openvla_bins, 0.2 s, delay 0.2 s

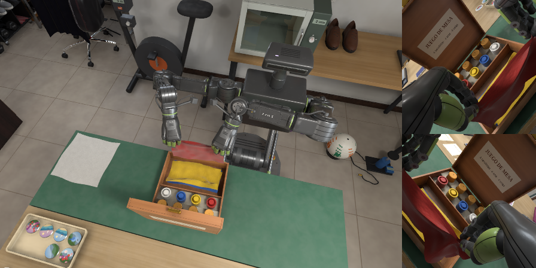R -103 39 1038, -1 54 84, 14 83 -54, 0, tips 15 37 123, 21 48 125, 3 44 124, -12 47 122, -27 49 109. L 72 66 1019, -2 54 84, 53 -71 47, 0, tips 18 -38 122, 22 -50 125, 7 -46 125, -13 -47 121, -28 -49 109. Base. Camera 1864, 1 -54 -84

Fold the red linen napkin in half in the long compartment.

128 129 129 128 128 128 0 128 128 128 128 128 128 128 128 128 128 128 128 128 128 128 128 129 129 128 129 129 0 128 128 128 128 128 128 128 128 128 128 128 128 128 128 128 128 128 128
